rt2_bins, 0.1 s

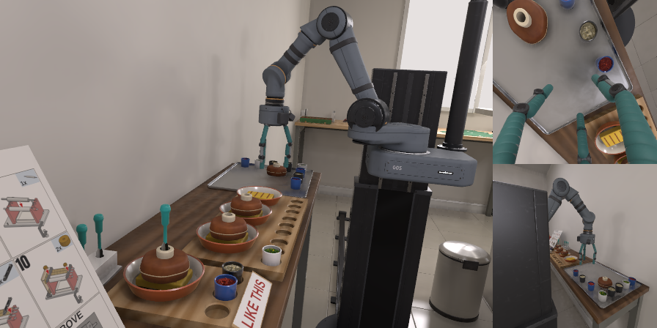R 82 -421 84, 1 0 -100, -19 98 0, 92. Base. Camera 1304 -192 359, -94 -24 -22, -26 96 5

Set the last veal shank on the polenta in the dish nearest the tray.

0 108 127 128 128 128 133 71 128 128 128
